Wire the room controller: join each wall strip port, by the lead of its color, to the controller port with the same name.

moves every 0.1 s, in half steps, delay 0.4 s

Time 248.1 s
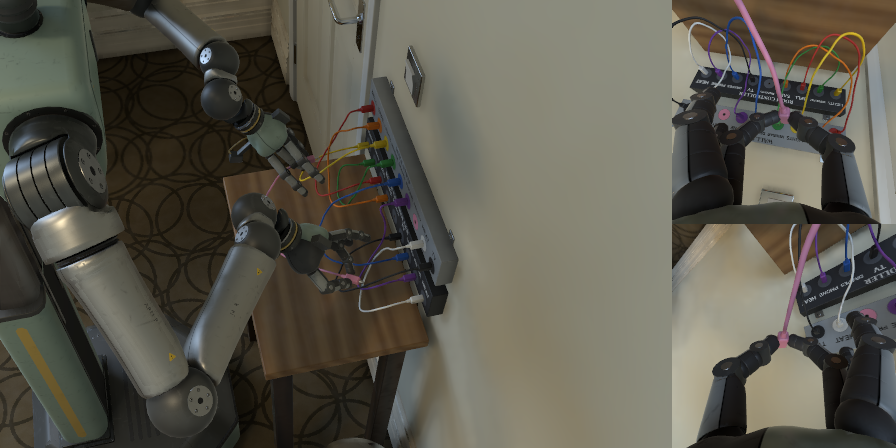C554 R510819452571571495522485596007t500486644i523576645m500511646r477577646e445774371 L489820524567575502483513598007t500513644i523423645m500489646r477423645e401777596

R512498501 L548554491t500475486m500536476
R506502501501498502500 L547558493499500504500t500472483m500540472
R504502501 L545558493499500504500t500470481m500543468
R504502501 L543560492499500504500
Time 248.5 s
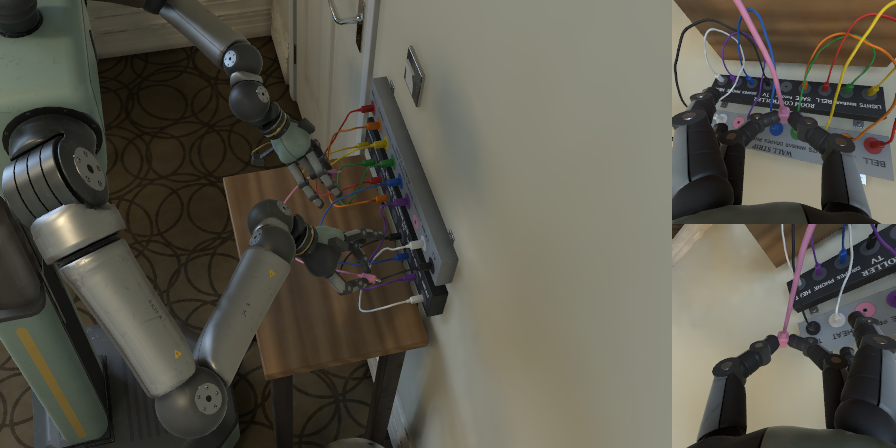C554 R517818452572569500516483597007t500486644i523577645m500511646r477577646e450769369 L500826520564576491496515599007t500513644i523423645m500489646r477423645e409774595

R505502503502498500500 L543558492m500544467
R505502503 L545558493
R506502501 L543558492
R504502501 L541554494
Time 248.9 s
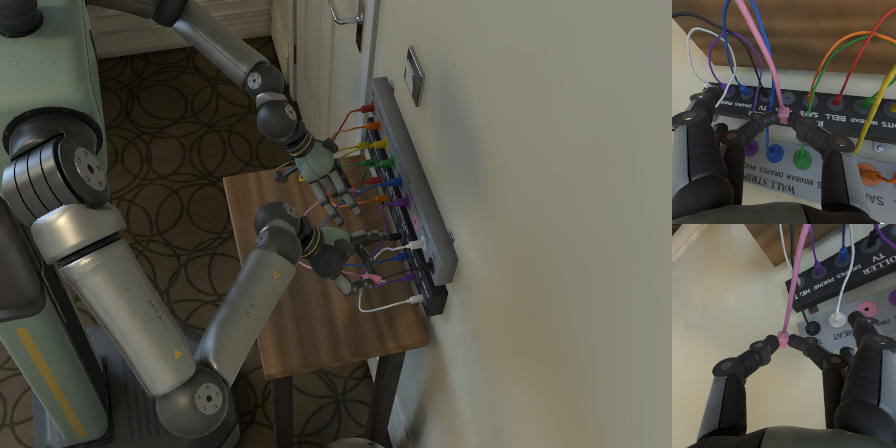C554 R519819453571570501516482597007t500486644i523577645m500511646r477577646e450769369 L511839518561578489496516599006t500512643i523423645m500489645r477423645e415776589

R504500501 L532542496
R501500502502498500500 L521528497
L509514498t500472484m500541470
Lt500477488i500503501m500535478r500503501
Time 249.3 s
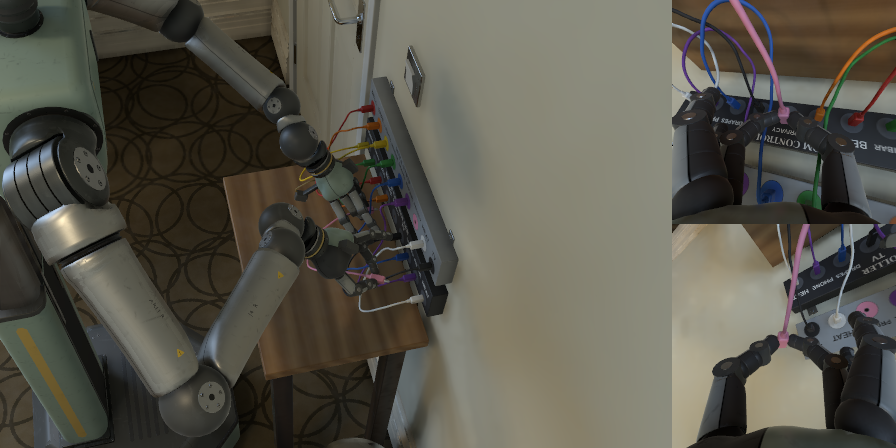C554 R521820453571571502515482597007t500486644i523577645m500511646r477577646e451768369 L521852516561579489496516599006t500512643i523423645m500489645r477423645e421779580

L498498501t500483492i500505502m500528485r500505502
Lt500487494i500503501m500522489r500503501
Li500499500r500499500
Lt500486494
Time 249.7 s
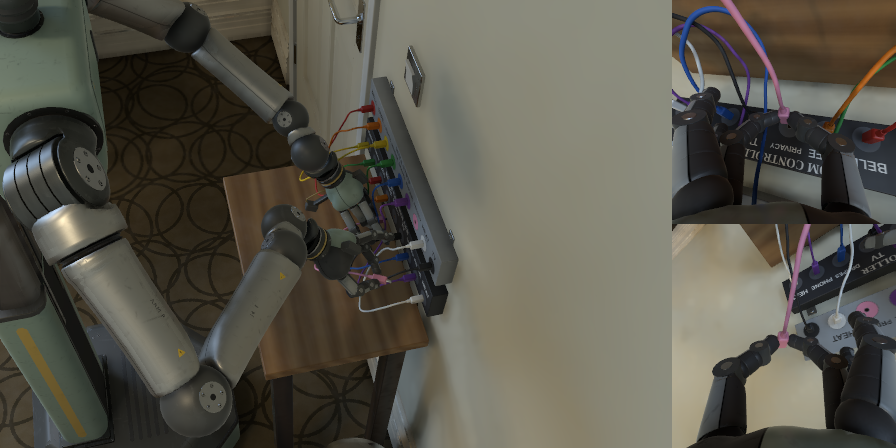C554 R521820453571571504514481597007t500486644i523577645m500511646r477577646e451767369 L526858515561579489496517599006t500512643i523423645m500489645r477423645e424780574

hold
L500498502
Li500499499r500499499
L498498501
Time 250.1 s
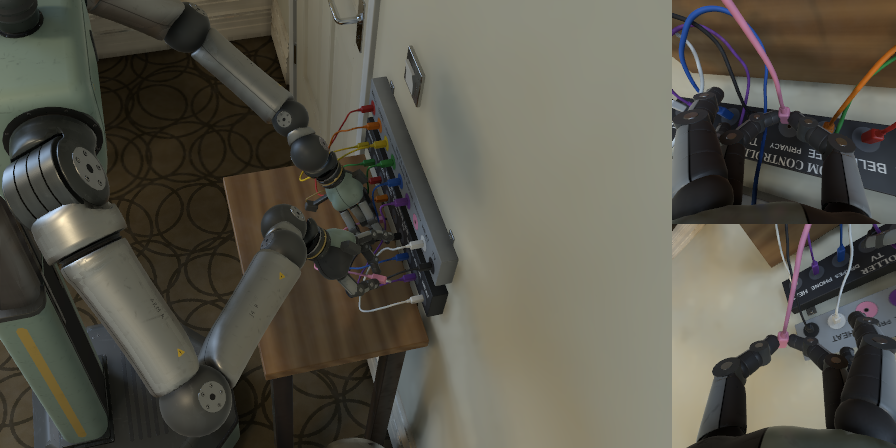C554 R521820453571571504514481597007t500486644i523577645m500511646r477577646e451767369 L526858515561579489496517599007t500513644i523425646m500489646r477425646e424780574

hold
hold
L505496503500496500500
L515496506500492500500
L519496505500492500500
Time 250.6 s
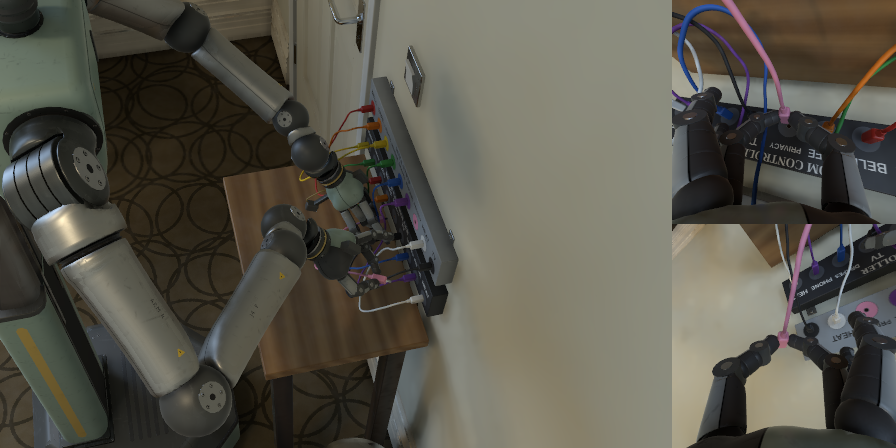C554 R521820453571571504514481597007t500486644i523577645m500511646r477577646e451767369 L526858515561579489496517599007t500514644i523424645m500489646r477424645e424780574

L517498504
L515498506
L515498506
L519496507t500482492i500499500m500527486r500499500
